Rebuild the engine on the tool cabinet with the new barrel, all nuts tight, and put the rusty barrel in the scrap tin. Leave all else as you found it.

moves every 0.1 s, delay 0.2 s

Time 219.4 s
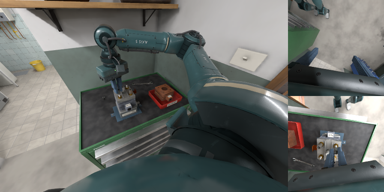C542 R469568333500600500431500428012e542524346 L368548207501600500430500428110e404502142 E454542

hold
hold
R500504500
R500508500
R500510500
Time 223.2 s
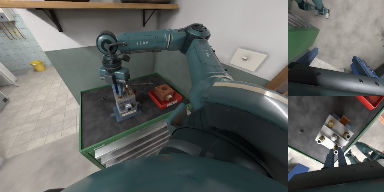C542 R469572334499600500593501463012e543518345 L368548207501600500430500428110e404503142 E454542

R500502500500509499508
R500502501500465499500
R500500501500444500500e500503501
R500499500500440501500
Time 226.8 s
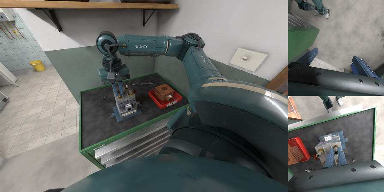C542 R469572334499600500405499468012e543526347 L368548207501600500430500428110e404502142 E454542

R500500500500561500500e500495499
R500500500500561500500
R499500500500560500500
R499500500500560500500
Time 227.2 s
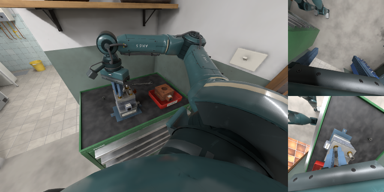C542 R469572334499600500416499554012e543524346 L368548207501600500430500428110e404502142 E454542

R499500500501560500500e500494499
R499500500501560500500
R499500500500561500500
R499500500500561500500e500495499
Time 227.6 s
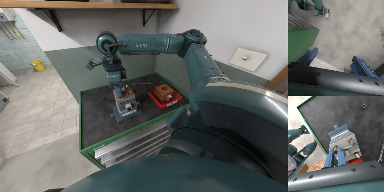C542 R469572334499600500489500599012e543523346 L368548207501600499430500428110e404502142 E454542

R499500500500560500500
R499500500500560500500
R499500501501560500500
R500500501501561500500e500492498
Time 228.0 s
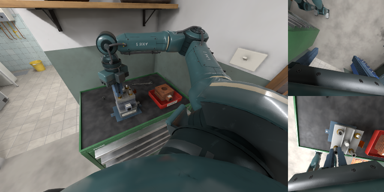C542 R469572333500600500571500571012e543521346 L368548207501600500430500428110e404502142 E454542

R500500501501560500500
R500500501501560500500
R500500501501561500500
R500500501501561500500
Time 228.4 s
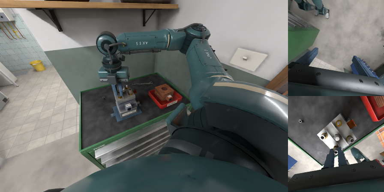C542 R469572334499600500599501489012e543519345 L368548207501600500430500428110e404502142 E454542

R500500501500552500510e499493498
R500500501500511500508
R500500500500466500500
R500500499500444500500
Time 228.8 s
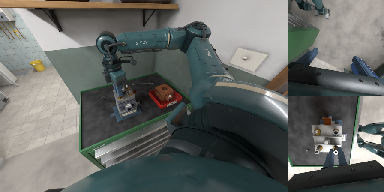C542 R469572334499600500557500418018e543517345 L368548207501600500430500428110e404502142 E454542

R500500500500440500500
R500500500500439500500e500503501
R500500500500439500500
R500500500500440500500
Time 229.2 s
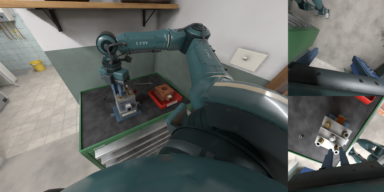C542 R469572334499600500595501470020e543519345 L368548207501600499430500428110e404502142 E454542

R500501500500440500500
R500500500500440500500e500502500
R500500500500440500500
R500500500500439500500
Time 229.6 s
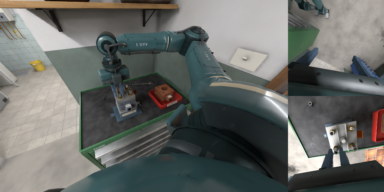C542 R469573334499600500583501556020e543521346 L368549207501600499430500428110e404503142 E454542

R500500500500440500500
R500500500500440500500e501503501
R500500500500440500500
R500500500500439500500
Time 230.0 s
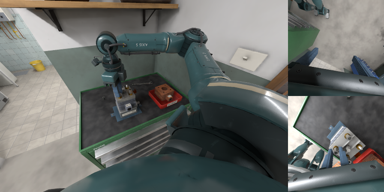C542 R469572334499600500508500600020e543523346 L368548207501600500430500428110e404502142 E454542

R500500500500439500500e500501500
R500500500500440500500
R500500500500440499500
R500500500500440499500
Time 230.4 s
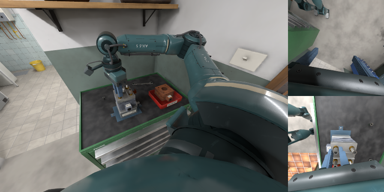C542 R469573334499600501427499568020e543524346 L368548207501600499430500428110e404502142 E454542

R500500500500439500500
R500500500500439500500e499501500
R500500500500440500500
R500500500499440500500
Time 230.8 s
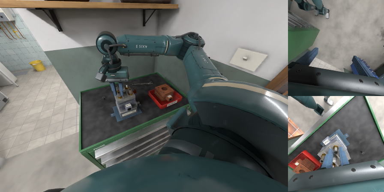C542 R469572334499600501401499485020e543526347 L368548207501600500430500428110e404502142 E454542

R500501500500444499500
R500500500500465500500
R500500499500487500500
hold
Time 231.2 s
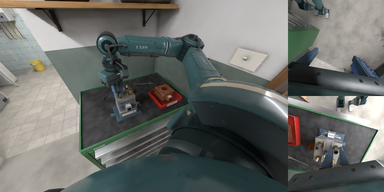C542 R469573334499600500447500415020e542527347 L368548207501600499430500428110e404502142 E454542

R500500500
R500500501500504500489
R500500500500525500500e500494499
R500500500500548500500
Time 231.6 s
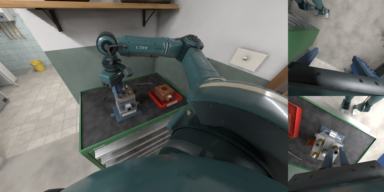C542 R469573333499600500458500409020e542528347 L368548207501600500430500428110e404502142 E454542

R500500500500558500500
R500500500500560500500
R500500500500560500500
R500500500500561500496e501495499
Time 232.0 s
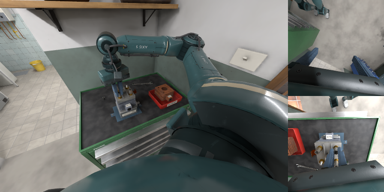C542 R469573334499600500415500447012e542526347 L368548207501600500430500428110e404502142 E454542

R500500500500560500500
R500500500500560500500
R499500500501561500500
R499500500501561500500e500493499
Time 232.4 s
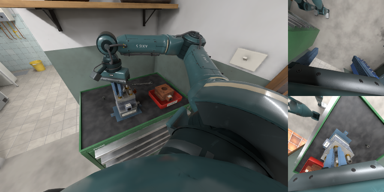C542 R469573334499600500406499533012e543525346 L368548207501600500430500428110e404502142 E454542

R499500500501560500500
R499500500501560500500
R499500500500560500500
R499500500500560500500e501495499
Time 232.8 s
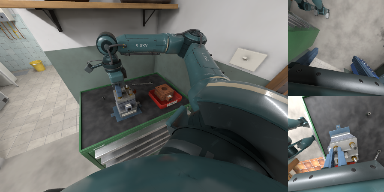C542 R469573334500600500468500595012e543523346 L368548207501600500430500428110e404502142 E454542

R499500500501560500500
R499500500501560500500
R499500500501560500500
R499500501501561500500e501494499
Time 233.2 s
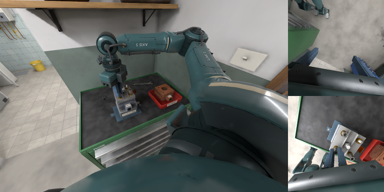C542 R469573334500600500553500585012e543521346 L368548207501600500430500428110e404502142 E454542

R500500501501561500500
R500500501501560500500
R500500501501560500500
R500500501501560500500e500493498
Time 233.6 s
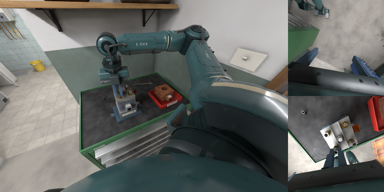C542 R469573334499600500599501511012e543520346 L368548207501600500430500428110e404503142 E454542

R500500501501560500500
R500500501501552500510
R500500501501512500508
R500500500500468500500
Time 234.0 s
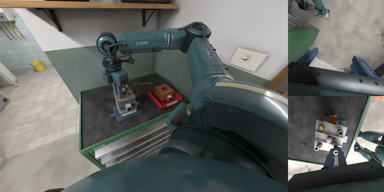C542 R469573334499600500571501430012e543518345 L368548207501600500430500428110e404502142 E454542

R500500499500445499500e499502501
R500500500500441500500
R500500500500441500500
R500500500500441500500
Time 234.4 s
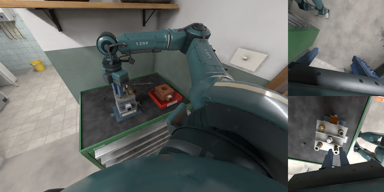C542 R469573333499600500586501449020e543519345 L368548207501600499430500428110e404502142 E454542

R500500500500441500500e498501500
R500500500500441500500
R500500500500441500500
R500500500500442500500
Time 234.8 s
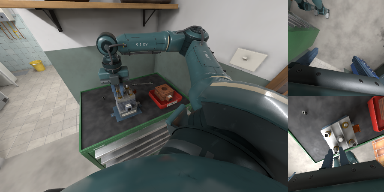C542 R469573334499600500594501533020e543520345 L368548207501600499430500428110e404503142 E454542

R500500500500442500500
R500500500500441500500e499501500
R500500500500441500500
R500500500500441500500
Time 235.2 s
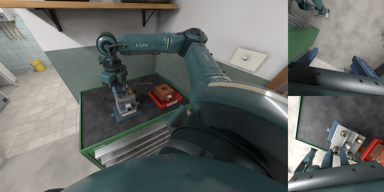C542 R469573334499600500536500593020e543523346 L368548207501600500430500428110e404502142 E454542

R500500500500442500500
R500500500500441500500
R500500500500441499500e498500500
R500500500500441499500
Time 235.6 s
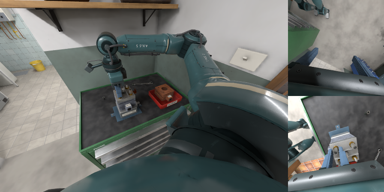C542 R469573334499600501451499587020e543524346 L368548207501600500430500428110e404502142 E454542

R500500500500441500500
R500501500499442500500
R500500500499442500500e499501500
R500500500500445500500
